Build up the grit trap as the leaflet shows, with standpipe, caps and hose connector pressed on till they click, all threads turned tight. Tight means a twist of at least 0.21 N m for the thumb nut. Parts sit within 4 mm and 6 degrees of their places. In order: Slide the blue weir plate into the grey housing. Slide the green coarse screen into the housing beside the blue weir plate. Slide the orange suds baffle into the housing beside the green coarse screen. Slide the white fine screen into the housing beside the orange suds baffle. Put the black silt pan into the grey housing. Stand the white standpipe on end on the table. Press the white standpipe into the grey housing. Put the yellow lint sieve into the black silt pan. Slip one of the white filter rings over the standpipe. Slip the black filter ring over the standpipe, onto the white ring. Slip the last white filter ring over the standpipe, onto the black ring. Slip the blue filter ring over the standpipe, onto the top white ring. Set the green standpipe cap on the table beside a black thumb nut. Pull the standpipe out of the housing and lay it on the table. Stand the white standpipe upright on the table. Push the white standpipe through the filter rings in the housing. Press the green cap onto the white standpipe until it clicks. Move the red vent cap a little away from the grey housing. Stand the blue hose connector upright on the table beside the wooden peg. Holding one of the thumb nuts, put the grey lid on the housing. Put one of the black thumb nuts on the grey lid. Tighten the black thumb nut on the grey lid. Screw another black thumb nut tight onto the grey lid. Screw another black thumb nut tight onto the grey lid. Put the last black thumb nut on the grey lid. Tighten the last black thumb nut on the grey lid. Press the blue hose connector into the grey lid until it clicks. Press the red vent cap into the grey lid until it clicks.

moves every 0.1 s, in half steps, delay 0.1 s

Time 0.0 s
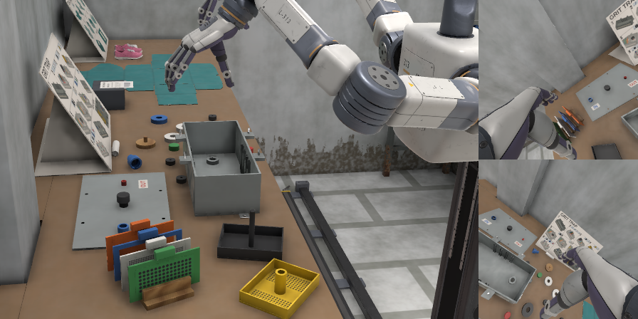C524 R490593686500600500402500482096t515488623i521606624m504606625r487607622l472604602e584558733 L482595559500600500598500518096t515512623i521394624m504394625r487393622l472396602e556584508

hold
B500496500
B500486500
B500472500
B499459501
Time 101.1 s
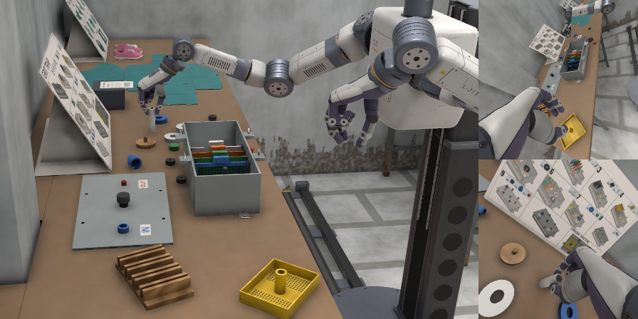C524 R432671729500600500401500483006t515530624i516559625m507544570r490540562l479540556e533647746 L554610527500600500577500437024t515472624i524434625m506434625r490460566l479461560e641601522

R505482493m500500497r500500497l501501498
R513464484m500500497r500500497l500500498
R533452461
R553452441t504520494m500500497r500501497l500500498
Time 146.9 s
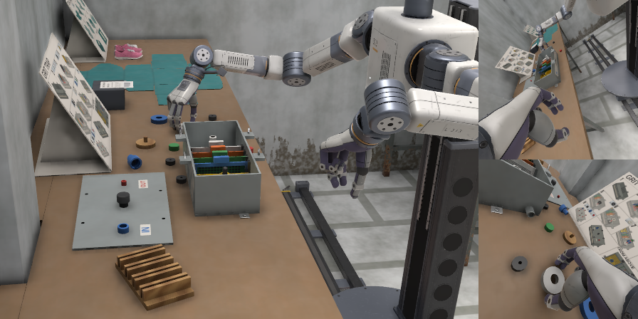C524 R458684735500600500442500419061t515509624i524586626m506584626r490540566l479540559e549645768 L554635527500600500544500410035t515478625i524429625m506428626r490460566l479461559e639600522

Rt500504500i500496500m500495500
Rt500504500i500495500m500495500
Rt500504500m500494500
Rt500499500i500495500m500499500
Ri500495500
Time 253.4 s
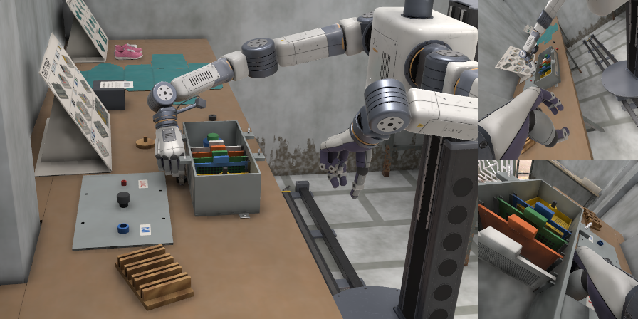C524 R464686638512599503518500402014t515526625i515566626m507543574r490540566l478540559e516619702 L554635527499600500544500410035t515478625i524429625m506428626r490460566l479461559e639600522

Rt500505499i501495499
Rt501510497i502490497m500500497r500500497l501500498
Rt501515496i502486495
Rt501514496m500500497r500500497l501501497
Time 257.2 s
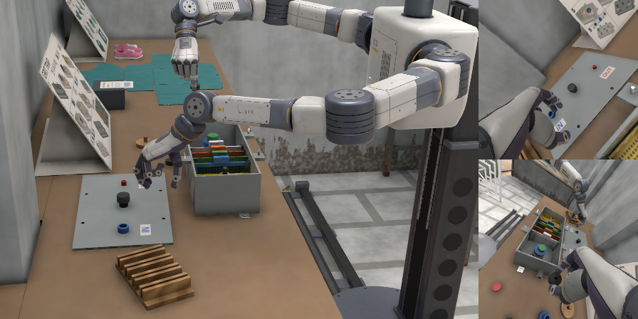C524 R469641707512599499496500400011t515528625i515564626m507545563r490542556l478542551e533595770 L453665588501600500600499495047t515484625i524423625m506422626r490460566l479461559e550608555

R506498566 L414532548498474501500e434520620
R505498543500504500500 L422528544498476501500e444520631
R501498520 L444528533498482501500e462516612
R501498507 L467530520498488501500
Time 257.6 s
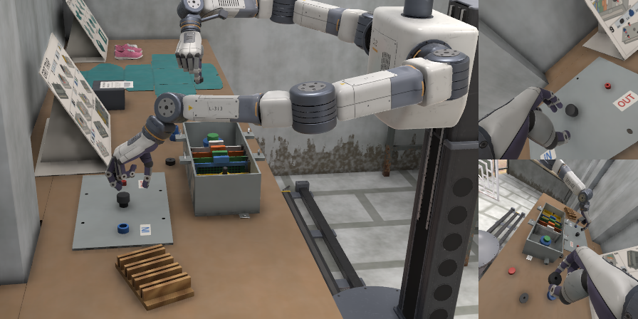C524 R470640719512599499492500400011t515528625i515564626m507545563r490542556l478542551e537596774 L437671597501600501599499511047t515484625i524423625m506422626r490460566l479461559e539612575

R500498500 L484520506
hold
hold
hold
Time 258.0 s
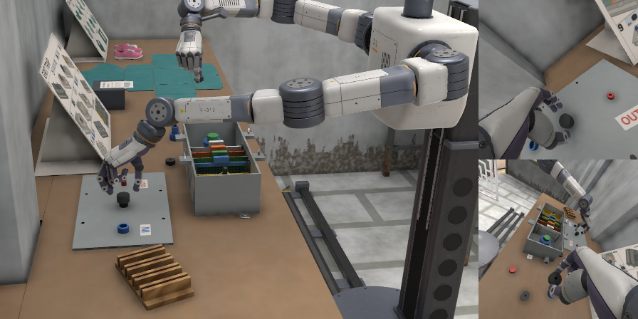C524 R470640720512599499492500400011t515528625i515564626m507545563r490542556l478542551e538596775 L432675600501600500599499517047t515484625i524423625m506422626r490460566l479461559e536614587

hold
L500514500t500494500i500504500m500504500
L500526500t500492500i500505500m500506500
L500530500i500505500
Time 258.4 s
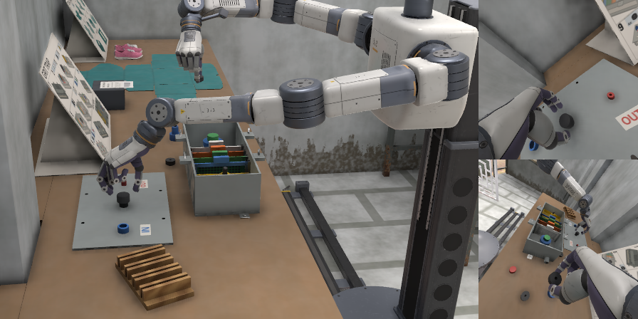C524 R470640720512599499492500400011t515528625i515564626m507545563r490542556l478542551e538596775 L432676600500600500599500517045t515483625i524423625m506423626r490460566l479461559e536614587

L500522500t500495500i500505500m500506500
L500514500t500495500i500505500m500506500
Lt500495500i500505500m500506500
Lt500495500i500505500m500506500
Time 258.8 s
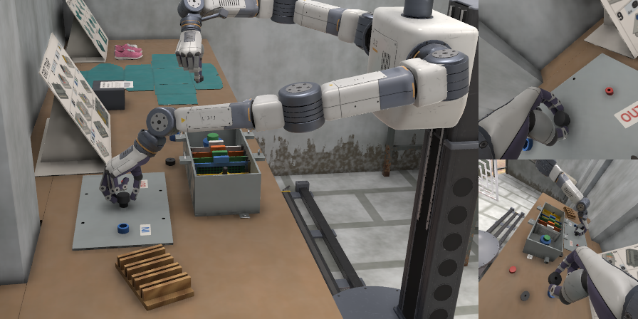C524 R470640720512599499492500400011t515528625i515564626m507545563r490542556l478542551e538596775 L432681600500600500599500517028t515475625i524431625m506432626r490460566l479461559e536617590

L500500500t500498499i499501500m500502499
Lt501486496i499506498m500507497r500500499l500500499
Lt503473490i498512496m500513494r500500497l500500498
Lt504464485i498517494m499517492l501500497
Lr500500497
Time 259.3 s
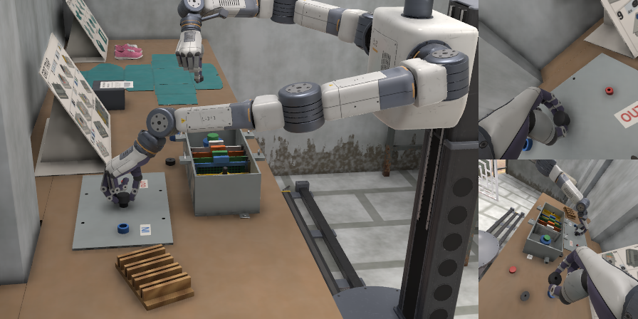C524 R470640720512599499492500400011t515528625i515564626m507545563r490542556l478542551e538596775 L432681600500600500599500517023t515472624i524433625m506434625r490460564l479461557e536617589

Li497517495m499517493r500500497l501499497
Lr500500497
Lr500500497l500500498
Lr500500497l500500498
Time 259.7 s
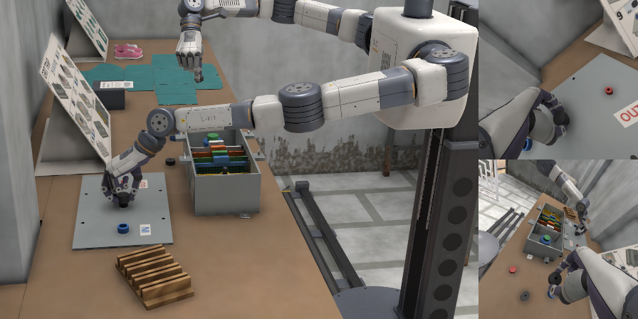C524 R470640720512599499492500400011t515528625i515564626m507545563r490542556l478542551e538596775 L432681600500600500599500516023t514472624i523433625m505434625r490460560l479460554e536617589

hold
hold
L499480498i498518494r500499498l500499499
L499458498
L500430500
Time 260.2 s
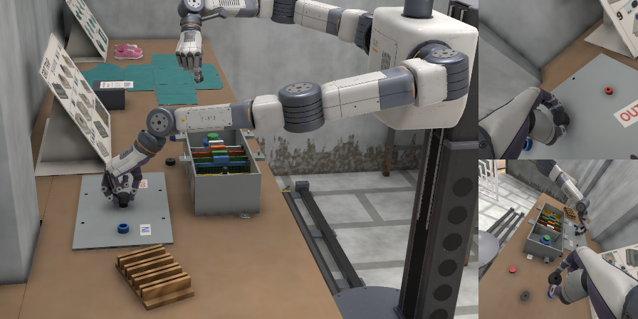C524 R470640720512599499492500400011t515528625i515564626m507545563r490542556l478542551e538596775 L432680600501600500599500516023t515471624i524433625m505434625r490460558l479460553e537617589

L503412503m500517492r499499499l500499499
L503404503
L505406506
L515412511r500498499e508448469
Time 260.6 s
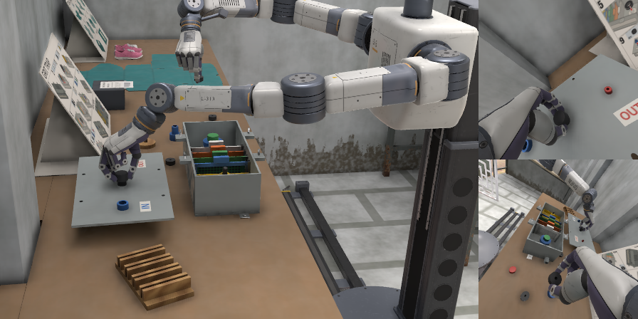C524 R470640720512599499492500400011t515528625i515564626m507545563r490542556l478542551e538596775 L432664600500600500599500517023t515471624i524433625m505434625r490459557l478459551e537609583

L528416521e512448458
L550426533e515456450
L565442545e519464449
L574454552e520468453
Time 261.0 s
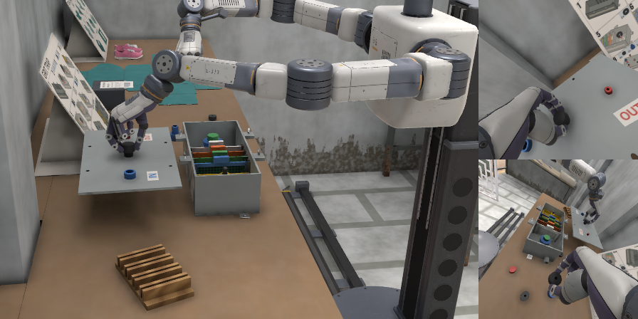C524 R470640720512599499492500400011t515528625i515564626m507545563r490542556l478542551e538595775 L438647604500600500599500517023t515471624i524433625m505434625r490457556l478459551e539599575

L578464557e520472462
L583478560e519478467
L585484562e516480476
L583494560e510484487
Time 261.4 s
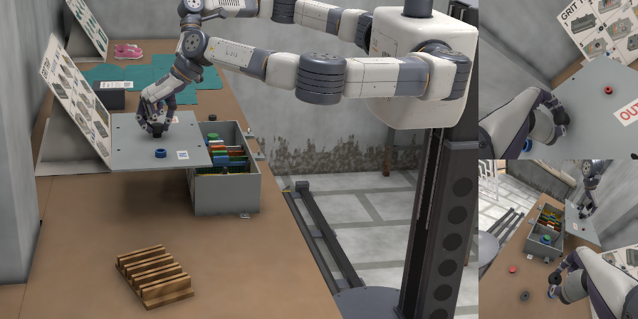C524 R470640720512599499492500400011t515528625i515564626m507545563r490542556l478542551e538596775 L455640616500600500599500517023t515471624i524433625m505434625r490457556l478459551e543593565

L583506560e505492493
L582514559e503498495
L582522559e498504501
L578524557e494506511
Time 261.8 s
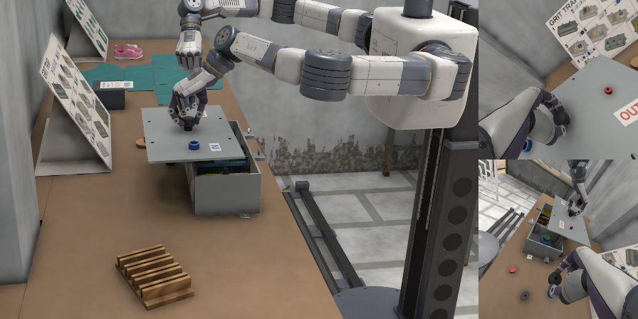C524 R470640720512599499492500400011t515528625i515564626m507545563r490542556l478542551e538596775 L475642630500600500599500517023t515471624i524433625m505434625r490457556l478459551e545591563

L568522552e494504511
L551520538e494504511
L532516522e495506507
L513508510e497504505
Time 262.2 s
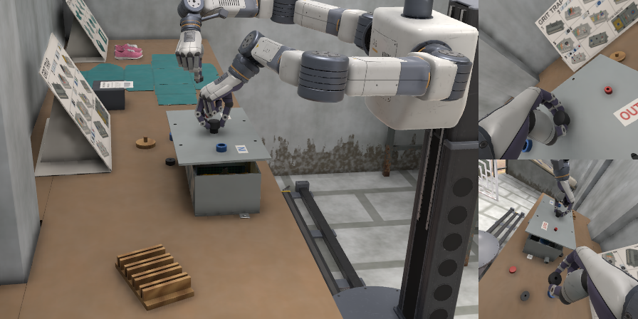C524 R470640721512599499492500400011t515528625i515564626m507545563r490542556l478542551e538596775 L488647639500600500599500517023t515471624i524433625m505434625r490457556l478459551e543592565

Le500500500
hold
hold
hold
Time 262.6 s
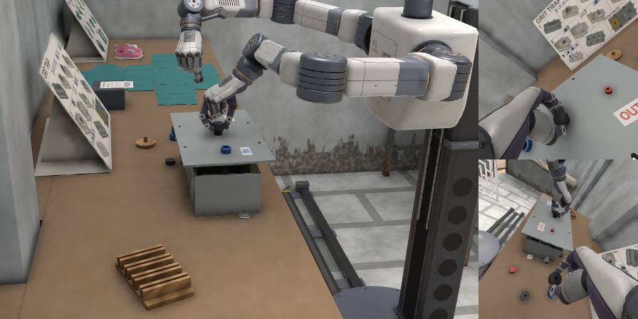C524 R470640720512599499492500400011t515528625i515564626m507545563r490542556l478542551e538596775 L489648640500600500599500517023t515471624i524433625m505434625r490457556l478459551e543593566

L502498499500502500500t503467486
L503504500501504502500
L503508500501504502500
L502508499501502502500
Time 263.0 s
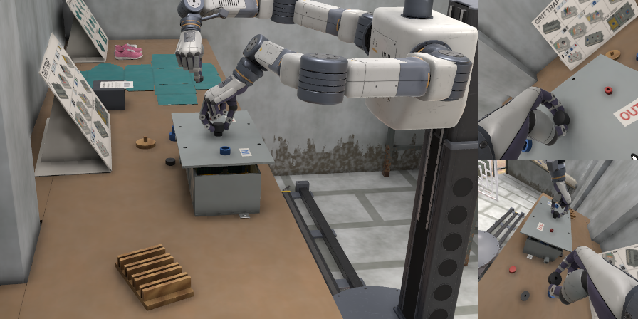C524 R470640720512599499492500400011t515528625i515564626m507545563r490542556l478542551e538596775 L489649640500600500599500515023t515471624i524433625m505434625r490457556l478459551e544593565

L502508499
L503508500
L501506502
L500506500
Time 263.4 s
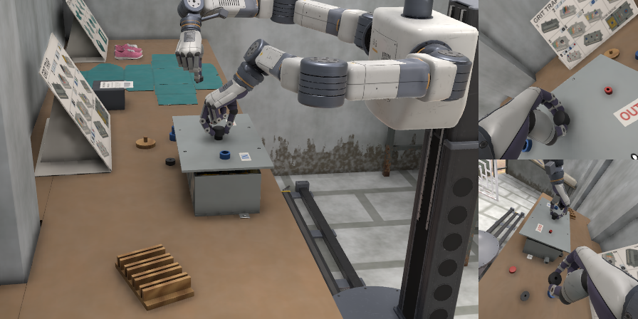C524 R470640720512599499492500400011t515528625i515564626m507545563r490542556l478542551e538596775 L489651640499600501599500514023t515471624i524433625m505434625r490457556l478459551e544595564

L500506500
L500508500
L500508500
L501508502
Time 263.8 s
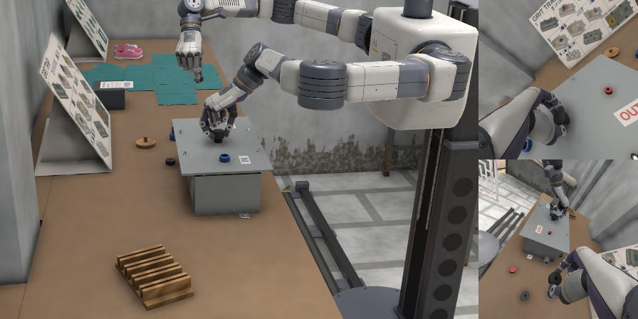C524 R470640720512599499492500400011t515528625i515564626m507545563r490542556l478542551e538596775 L489653640499600501599501514023t515471624i524433625m505434625r490457556l478459551e544596565

L501504502
L500496500
hold
hold
hold
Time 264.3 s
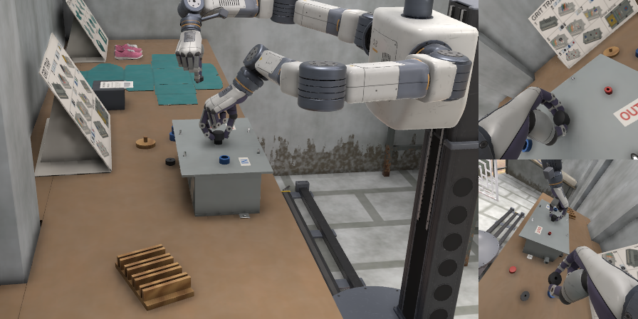C524 R470640720512599499492500400011t515528625i515564626m507545563r490542556l478542551e538596775 L489654640499600501599501514023t515471624i524433625m505434625r490457556l478459551e543597565

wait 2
L503500500t503470488i497517494m500515493
Lt501486496i499508498m500507497
Lt500501500i500499500m500499500
Lt500503500i500497500m500498500
Lt500504500i500496500m500496500
